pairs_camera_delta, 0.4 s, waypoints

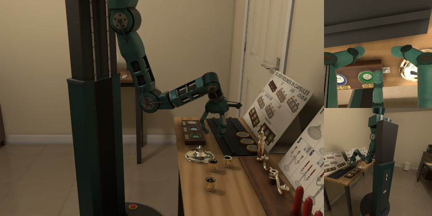R 231 100 1389, -1 95 32, -59 25 -77, 53, tips 0 -35 152, 30 17 152, -30 17 152. Base. Camera 602, 0 -95 -32

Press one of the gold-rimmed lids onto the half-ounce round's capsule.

position x=+150 y=+40 z=-60 rotation rx=-0.1 ry=+0.1 rz=-0.3 grip=+3 thumb thumb_x=+0 thumb_y=-1 thumb_z=+0 index index_x=+1 index_y=+1 index_z=+0 middle middle_x=-2 middle_y=+0 middle_z=+0 | base forward=+0 left=+0 turn_left=+0.0
